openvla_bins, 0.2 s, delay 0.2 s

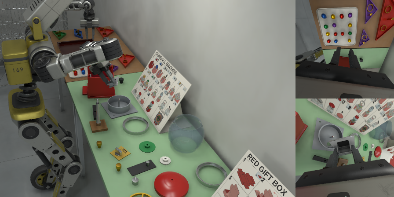R -196 -88 1668, 53 79 31, 70 -21 -68, 40. L -365 -389 2012, -5 84 54, 99 -3 14, 26. Base. Camera 1024, 5 -84 -54

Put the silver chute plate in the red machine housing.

120 104 158 163 156 128 68 128 128 128 128 128 128 61 128 128 128
